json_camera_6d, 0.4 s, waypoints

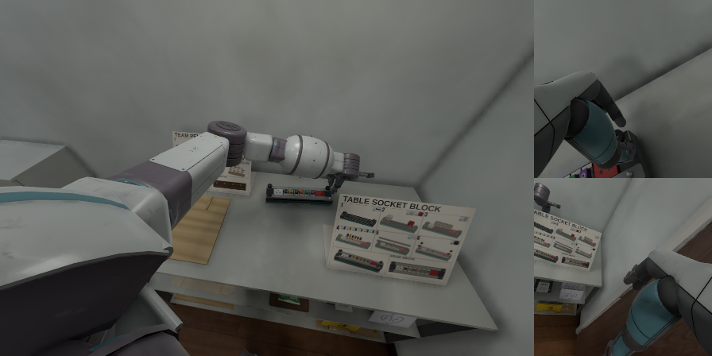R 465 300 -106, 0 72 70, 56 -58 59, 119, tips 21 -14 152, 30 130 154, 6 130 154. L 325 45 892, -1 74 67, -7 67 -74, 17, tips 21 -32 153, 23 -83 155, 9 -55 92. Base. Head 34 44. Camera 730, 0 -72 -70
{"right": {"position": [0.465, 0.300, -0.106], "rotation": [-0.826, -0.392, 0.405, 0.563, -0.575, 0.593], "gripper": 0.119, "thumb": [0.021, -0.014, 0.152], "index": [0.030, 0.130, 0.154], "middle": [0.006, 0.130, 0.154]}, "left": {"position": [0.325, 0.045, 0.892], "rotation": [0.998, 0.051, -0.046, -0.068, 0.673, -0.737], "gripper": 0.017, "thumb": [0.021, -0.032, 0.153], "index": [0.023, -0.083, 0.155], "middle": [0.009, -0.055, 0.092]}, "base": [0.000, 0.000, 0.000], "head": [0.598, 0.772]}

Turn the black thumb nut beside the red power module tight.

{"right": {"position": [0.465, 0.300, -0.106], "rotation": [-0.826, -0.392, 0.405, 0.563, -0.575, 0.593], "gripper": 0.119, "thumb": [0.021, -0.014, 0.152], "index": [0.030, 0.130, 0.154], "middle": [0.006, 0.130, 0.155]}, "left": {"position": [0.321, 0.055, 0.883], "rotation": [0.997, 0.057, -0.052, -0.077, 0.672, -0.736], "gripper": 0.017, "thumb": [0.022, -0.032, 0.153], "index": [0.022, -0.083, 0.155], "middle": [0.009, -0.055, 0.092]}, "base": [0.000, 0.000, 0.000], "head": [0.597, 0.772]}
